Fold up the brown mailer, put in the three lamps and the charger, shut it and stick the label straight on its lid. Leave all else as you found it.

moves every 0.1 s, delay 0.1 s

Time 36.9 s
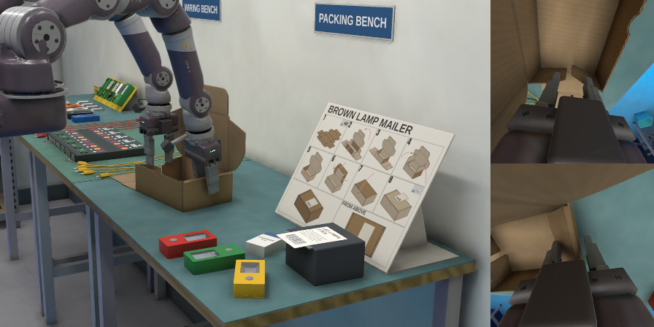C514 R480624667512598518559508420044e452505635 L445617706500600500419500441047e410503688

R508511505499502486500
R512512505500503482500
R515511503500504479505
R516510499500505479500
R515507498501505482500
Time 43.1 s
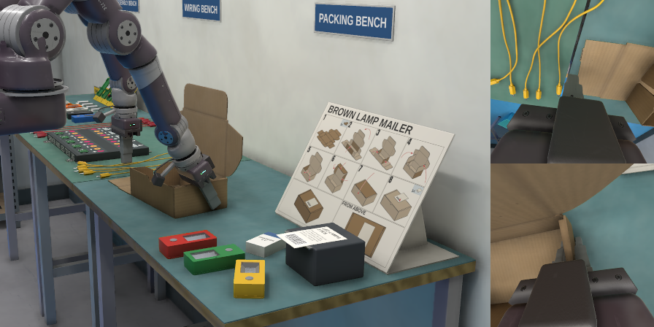C514 R483631659540587528557501418014e434523614 L417628735500600499557499418000e395511710

L501524499
L501513499
L501505499
hold
R500509499
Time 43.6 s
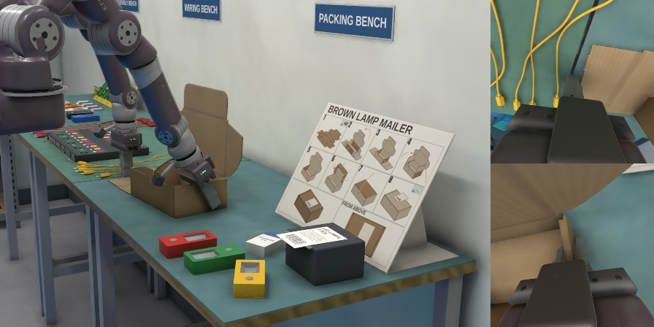C514 R483631659540587528557501418014e435523614 L417634736501600501558500418000e395516711

hold
L501503498
L502502495
L504501493
L505500492
L504500493
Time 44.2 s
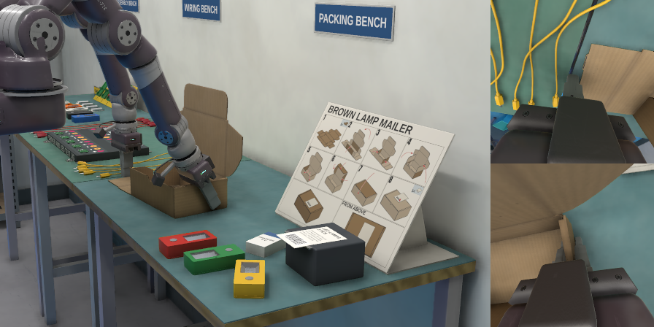C514 R483631659540587528557501418014e435523614 L418634734500600501558500419000e396516710

hold
hold
L502499497
L502497497
L502493496
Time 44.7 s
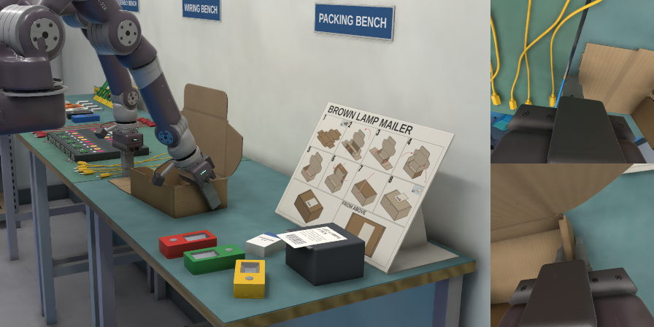C514 R483631659540587528557501418014e435523614 L419634734500600501558500418000e397516709

L502490496498500500500
L503487495494500497500
L504484493490500494500
R500509499 L506482491487500491500
L508482488485500489500
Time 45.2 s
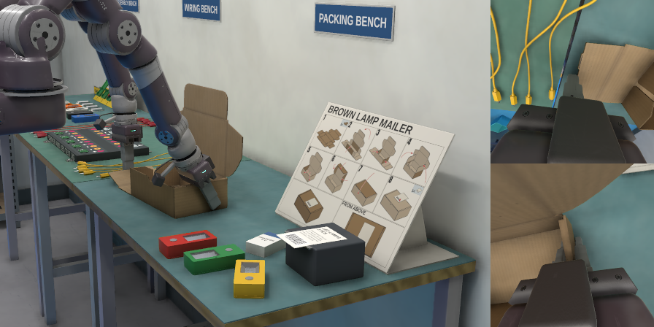C514 R484631659540587528557501418014e435523614 L420627732508599489557487419000e393510711

L510483485484500488500
L512485483484500489500
L513489482487500491500
L512493483491500494500
L510503484
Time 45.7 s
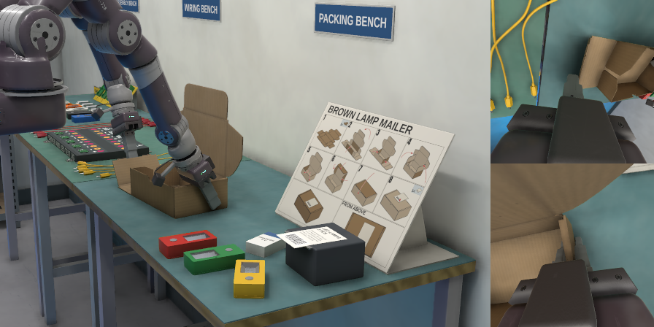C514 R484631658540587528557501418014e435523614 L425620725524591467553459425000e389510714

L510511485
L512501486
L513486486
L513481485
L513484488499500499533
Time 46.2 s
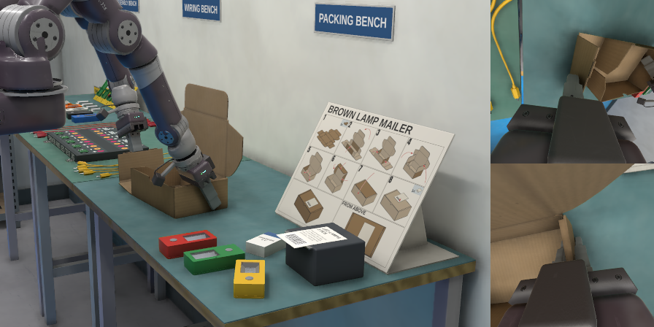C514 R484631658540588528556501417014e435523614 L430618718524591466552458426000e393507710

R499509500501500498500 L514488486
L517493482500500500540
L521497474500500500533
L525501468500499500522
L525504466
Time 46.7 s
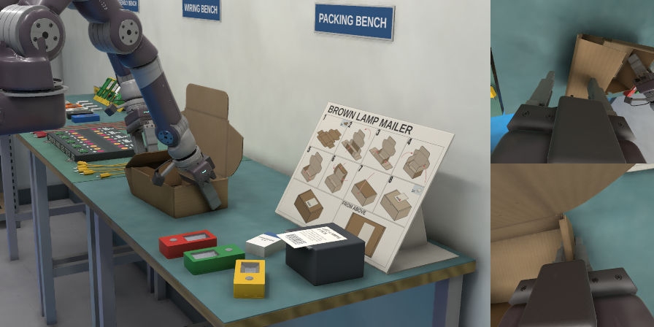C514 R484631658540588527556500417014e435523615 L440615706524591465553458426068e399504702

L523506469501500500493
L517507479507500502500
L511507490514500504490
L506506498514500504500
L504505502511500502497
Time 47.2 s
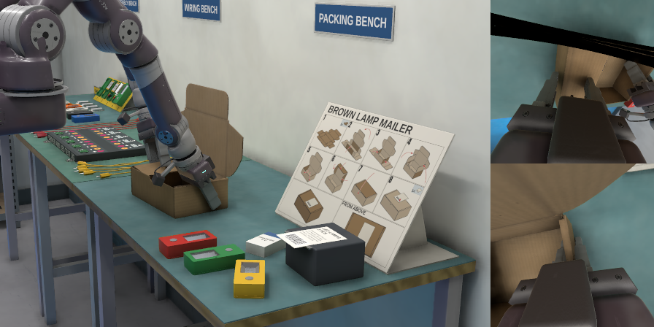C514 R484631658540588527556500417014e435523615 L448618697521596480554471421053e407503692

L502505503510499502500
L502505504510499501497
L503509505513499500500
L506513507517498499497
L509514507517498497500
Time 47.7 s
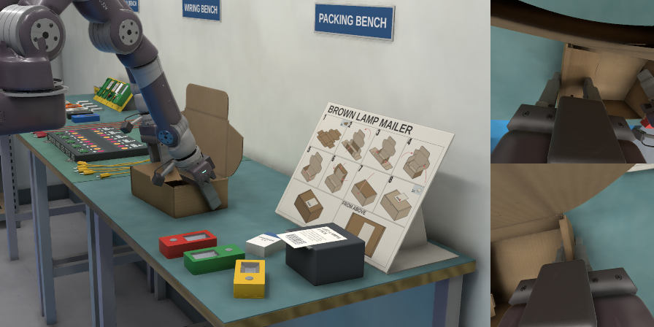C514 R484631658540588527556500417014e435523615 L450622699520598502556490418044e412503686

L509513506516498495500
L506512508516497495500
L504512511517496495505
L505511513517496494500
L504509514517496494500
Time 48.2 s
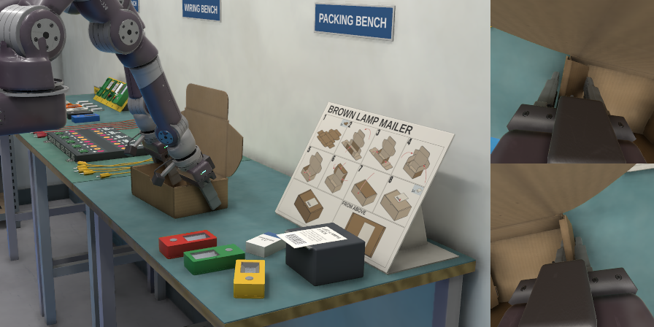C514 R484631658540588527556500417014e435523615 L454628704528591531561508421050e421510680

L501505512513496495500
L498501509506498498478
L496500507502499500500
L494501508501499501490
L496501504499501499490
